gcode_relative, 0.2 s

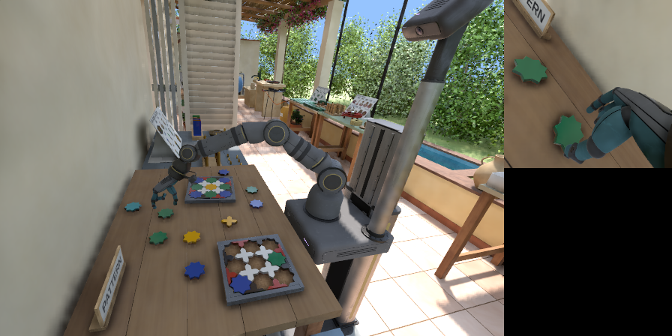R 659 -107 50, 0 0 -100, 99 17 0, 39, tips 13 4 104, 13 75 105, 5 37 62. Base. Camera 555 651 561, -25 -87 -43, -97 25 7

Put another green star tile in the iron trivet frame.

G91 G1 X0.0 Y0.0 Z0.0 A0.0 B0.0 C0.0 S39.6
